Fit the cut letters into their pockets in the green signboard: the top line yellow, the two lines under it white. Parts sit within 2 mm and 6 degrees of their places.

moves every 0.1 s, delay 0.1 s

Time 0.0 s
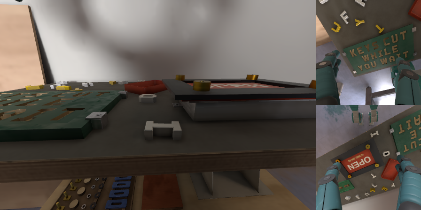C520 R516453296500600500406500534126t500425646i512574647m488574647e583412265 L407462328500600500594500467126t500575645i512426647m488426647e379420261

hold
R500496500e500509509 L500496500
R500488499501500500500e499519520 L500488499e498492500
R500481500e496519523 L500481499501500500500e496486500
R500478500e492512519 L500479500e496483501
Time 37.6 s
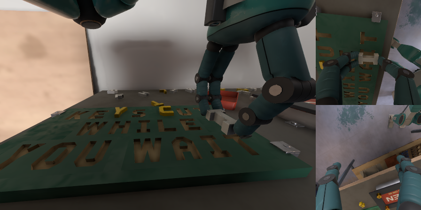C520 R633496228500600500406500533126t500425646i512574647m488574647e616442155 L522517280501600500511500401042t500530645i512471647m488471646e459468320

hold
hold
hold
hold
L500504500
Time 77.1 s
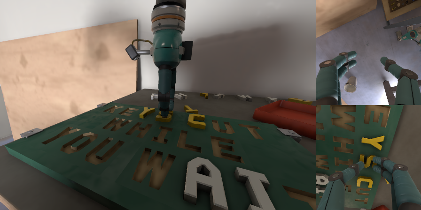C520 R501525305500600501513499599019t500482645i512518646m488518646e573462281 L361497314500600500571500430056t500537645i512465647m488464646e372427242

hold
R500504500t500497501
R500502500t500493501i500505501m500504501
R501493500t500486500i500512500m500511500
R504483500500501500500t500485500i500513500m500513500
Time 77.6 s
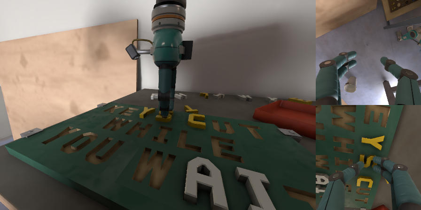C520 R501524305500600500513500599023t500479646i512520647m488519647e573461281 L361497314500600500571500430056t500537645i512465647m488464646e372427241

R514477501500504500500t500493499i500507499m500507499
R527479501500508500500t500501500i500501500m500501500
R545486503500514500500i500498500
R559493504500518500500
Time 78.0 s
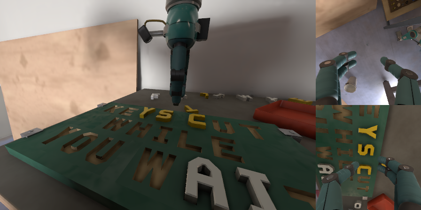C520 R510516306500600501522499598041t500470646i512529647m488528647e579457279 L361497314500600500571500430056t500537645i512465647m488464646e373427241

R567498504500521499500t500501500m500499500e549495473
R569500504500522499500e547494469
R569501505499522500500
R569501505499521500500
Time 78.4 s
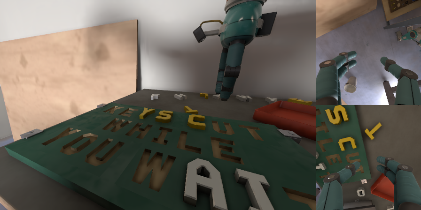C520 R539515308500600501551499586039t500472646i512527647m488527647e599455268 L361497314500600500571500430056t500537645i512465647m488464646e372427241

R569500505500521499500
R569500504500522499500
R569500504500522500500
R569500505500521500500e520496471
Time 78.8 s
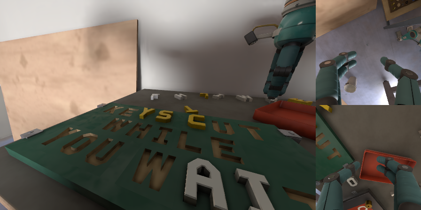C520 R569515310500600500576500565039t500472646i512527647m488527647e615456253 L361497314500600500571500430056t500537645i512465647m488464646e372427241

R569500505500521499500
R569500505500521499500
R569500504500522500500
R569501504500522500500
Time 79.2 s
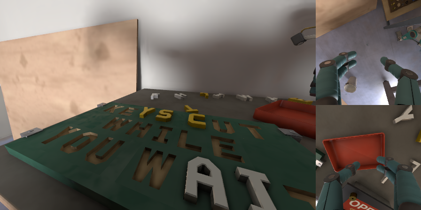C520 R595514312500600500591500542039t500472646i512527647m488527647e622455242 L361497314500600500571500430056t500537645i512465647m488464646e372427241

R569503505500521499500
R568506505500521499500e500504502
R561510504500519499500e498506507
R551513504500516499500e496509511
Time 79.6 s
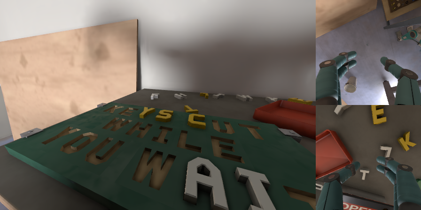C520 R629516315500600500600500506039t500472646i512527647m488527647e624457239 L361497314500600500571500430056t500537645i512465647m488464646e372427241

R534514503500510499500e496509510
R518510502500505499500e497506507
R506506501e498501502
R501503500500501500500
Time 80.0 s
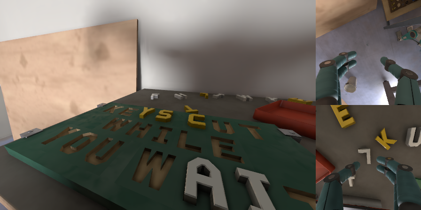C520 R642521316500600499600500493039t500472646i512527647m488527647e622461243 L361497314500600500571500430056t500537645i512465647m488464646e372427241

hold
R499501500
hold
hold
hold
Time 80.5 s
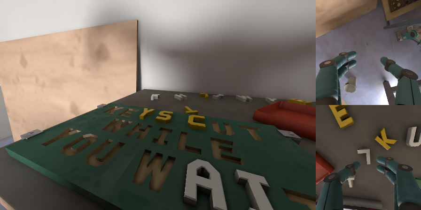C520 R642522316500600500600500492039t500472646i512527647m488527647e622461243 L361498314500600500571500430056t500537645i512465647m488464646e372428241

R500505501t500505500i500495500m500495500
R500510502500499500500
R499514502t500506500i500495500m500494500
R500514502501499499500t500506500i500495500m500494500
R500513501t500506500i500495500m500495500
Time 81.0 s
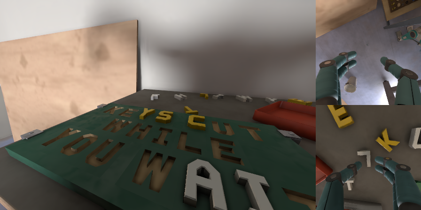C520 R641526316500600499600500493029t500477646i512523647m488523647e622463244 L361498314500600500571500430056t500537645i512465647m488464646e372427241

R500510500500500500500t500505500i500495500m500494500
R500506500t500505500i500495500m500494500
R500503500t500505500i500495500m500494500
R500502500t500505500i500495500m500494500
